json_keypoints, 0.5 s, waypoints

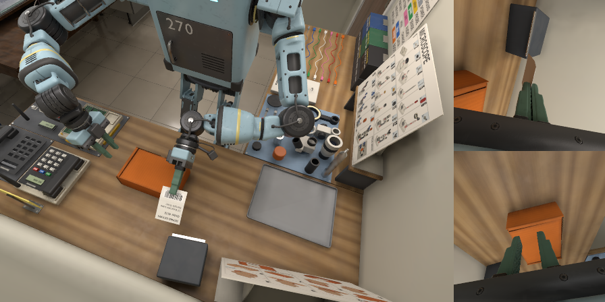R 492 -122 934, 0 40 -92, -100 -1 0, 26. L 542 132 942, 90 10 -43, 42 6 90, 0. Base. Camera 761 335 1612, -52 -14 -85, -35 93 7
{"right": {"points": [492.9, -170.3, 1044.0, 515.6, -122.0, 934.1, 469.4, -122.3, 934.1]}, "left": {"points": [434.1, 120.0, 993.1, 546.2, 132.1, 950.9, 537.7, 130.9, 932.8]}, "base": [0.0, 0.0, 0.000]}

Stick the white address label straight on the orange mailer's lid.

{"right": {"points": [493.0, -170.6, 1044.1, 515.7, -122.3, 934.2, 469.5, -122.6, 934.2]}, "left": {"points": [341.3, -9.7, 995.5, 454.3, -9.4, 953.9, 445.7, -9.8, 935.5]}, "base": [0.0, 0.1, 0.000]}
